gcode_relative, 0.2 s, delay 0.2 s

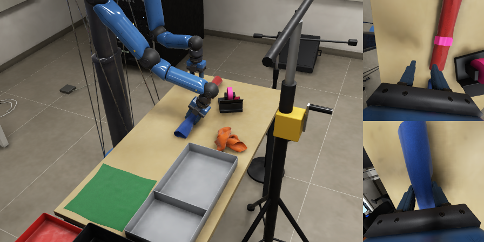R 480 -144 32, -48 0 -88, 88 0 -48, 43. L 400 89 106, -1 0 -100, 100 0 -1, 40. Base. Camera 1190 -1476 1165, -40 69 -60, 89 46 -6

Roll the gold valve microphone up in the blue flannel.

T1 G91 G1 X-0.4 Y0.0 Z0.5 A0.0 B0.3 C0.0 S58.1
